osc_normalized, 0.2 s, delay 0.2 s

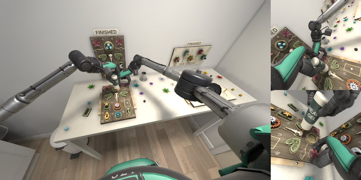R 622 -48 35, -1 1 -100, 27 96 1, 34, tips 16 22 124, 24 70 126, 6 72 125, -10 41 61, -21 40 55. L 543 12 161, 14 -11 -98, -75 63 -18, 28, tips 15 -26 124, 24 -68 125, 6 -69 125, -10 -43 56, -22 -42 51. Base. Head -12 42. Camera 111 -17 499, 68 -15 -72, -21 -98 1

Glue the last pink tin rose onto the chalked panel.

[0.000, 0.000, 0.000, 0.000, 0.000, 0.000, 0.23, -0.001, -0.013, 0.001, 0.000, 0.015, 0.000, 0.000, 0.009, 0.000, 0.000, 0.000, 0.000, 0.000, 0.000, 0.000, 0.000, 0.000, 0.000, 0.000, 0.000, 0.000, 0.73, 0.000, 0.000, 0.000, 0.000, 0.000, 0.000, 0.000, 0.000, 0.000, 0.000, 0.000, 0.000, 0.000, 0.000, 0.000, 0.000, 0.000, 0.000, 0.000, 0.000]
